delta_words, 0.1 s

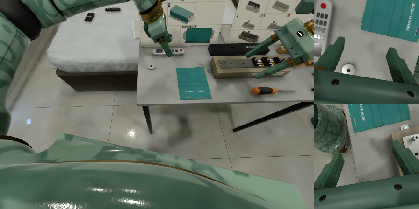R 324 293 285, -53 85 -1, -2 0 100, 81. L 45 316 400, 45 89 2, 3 0 -100, 70. Base. Camera 454, 0 91 42, 100 0 0

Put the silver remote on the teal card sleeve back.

R right 0 L left 4 up 6 away 52 ccw 1 tipright 1 B500500500
